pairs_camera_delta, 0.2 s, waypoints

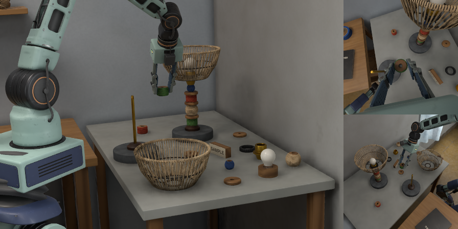R -31 -95 1940, -9 74 67, 96 -11 26, 40. Base. Camera 1350, -4 -97 -24

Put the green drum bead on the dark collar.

position x=-46 y=-16 z=-15 rotation rx=-0.5 ry=-4.5 rz=-0.7 grip=-10 | base forward=+0 left=+0 turn_left=+0.0
